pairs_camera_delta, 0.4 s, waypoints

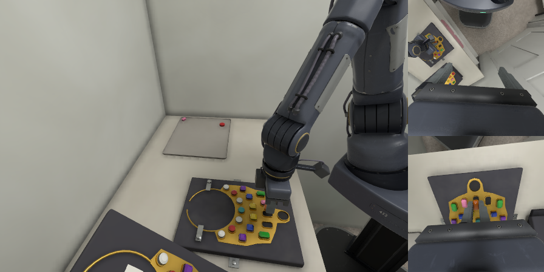R 172 181 528, 5 82 57, -16 57 -81, 13. L 363 -32 108, 5 82 57, 64 41 -65, 110. Base. Camera 518, -5 -82 -57

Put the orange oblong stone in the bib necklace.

R: position x=+0 y=+10 z=+6 rotation rx=-0.1 ry=+0.0 rz=+0.0 grip=-13 | L: rotation rx=+0.0 ry=+0.0 rz=+0.1 | base forward=+0 left=+0 turn_left=+0.0
